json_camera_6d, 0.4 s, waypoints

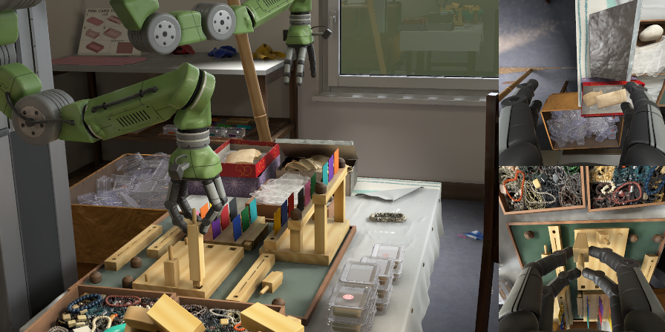R -95 106 1357, 3 96 28, -95 -6 31, 18, tips 18 -17 147, 18 16 146, -18 7 143, -18 -9 143. L 147 -256 2099, 3 96 27, -35 26 -90, 126, tips 18 74 147, 18 -74 147, -18 -74 147, -18 74 147. Base. Camera 621, -3 -96 -27
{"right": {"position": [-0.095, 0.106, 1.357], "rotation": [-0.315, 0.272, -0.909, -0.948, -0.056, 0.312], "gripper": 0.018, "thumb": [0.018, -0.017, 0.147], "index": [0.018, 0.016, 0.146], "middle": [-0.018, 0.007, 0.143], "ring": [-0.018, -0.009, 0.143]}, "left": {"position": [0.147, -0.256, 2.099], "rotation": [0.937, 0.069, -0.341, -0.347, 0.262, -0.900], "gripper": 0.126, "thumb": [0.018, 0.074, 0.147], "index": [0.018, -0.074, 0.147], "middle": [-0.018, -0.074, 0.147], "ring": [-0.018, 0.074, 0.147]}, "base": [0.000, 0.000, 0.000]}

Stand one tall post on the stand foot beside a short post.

{"right": {"position": [-0.095, 0.122, 1.361], "rotation": [-0.316, 0.272, -0.909, -0.948, -0.055, 0.313], "gripper": 0.003, "thumb": [0.018, -0.011, 0.144], "index": [0.018, 0.006, 0.143], "middle": [-0.018, 0.008, 0.143], "ring": [-0.018, -0.009, 0.143]}, "left": {"position": [0.147, -0.256, 2.099], "rotation": [0.937, 0.068, -0.341, -0.347, 0.263, -0.900], "gripper": 0.126, "thumb": [0.018, 0.074, 0.147], "index": [0.018, -0.074, 0.147], "middle": [-0.018, -0.074, 0.147], "ring": [-0.018, 0.074, 0.147]}, "base": [0.000, 0.000, 0.000]}
